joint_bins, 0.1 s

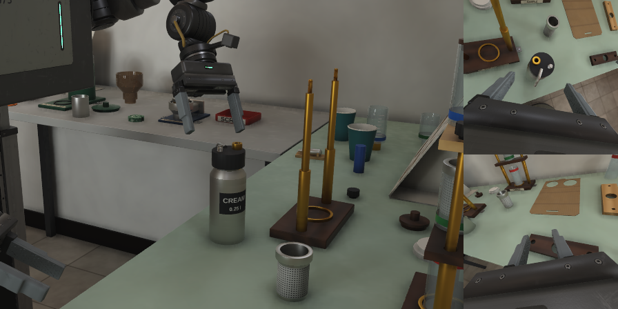R joints -1 57 -3 116 -34 -18 -117, 545 -383 97, 81 37 -45, 42 -91 1, 44. L joints 111 19 -109 119 -54 -19 -17, 535 44 203, 46 -33 -83, -44 -89 11, 100. Torso joints 710. Camera 1044 -827 454, -46 84 -29, 88 48 2

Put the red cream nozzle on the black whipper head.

116 133 139 129 131 121 137 103 123 132 127 134 134 113 119 232 127
